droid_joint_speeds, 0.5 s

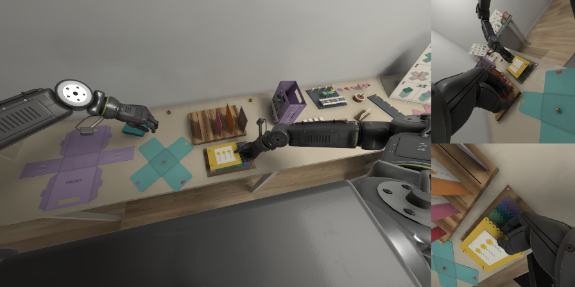R joints 60 69 -102 117 83 -31 129, 376 -158 850, 5 94 -33, 11 -33 -94, 0, tips 14 38 101, 18 48 103, 3 47 101, -10 55 102, -23 56 92. L joints 84 61 -93 108 122 -54 -69, 454 153 1004, 10 -14 -98, 16 98 -12, 11, tips 13 -27 105, 20 -51 105, 5 -51 105, -8 -34 55, -18 -33 50. Torso joints 766. Base. Head -12 60. Camera 119 -14 1419, 49 -10 -87, -20 -98 0

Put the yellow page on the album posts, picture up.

[0.15, -0.10, 0.02, 0.21, -0.58, -0.65, 0.68, 0.96, 0.000, -0.028, 0.012, 0.001, 0.019, 0.005, -0.002, 0.017, 0.006, 0.000, 0.008, 0.000, 0.000, 0.008, 0.000, 0.00, 0.00, 0.00, 0.00, 0.00, 0.00, 0.00, 0.85, 0.000, 0.000, 0.000, 0.000, 0.000, 0.000, 0.000, 0.000, 0.000, 0.000, 0.000, 0.000, 0.000, 0.000, 0.000, 0.000, 0.000, 0.000, 0.000, 0.00, 0.00]
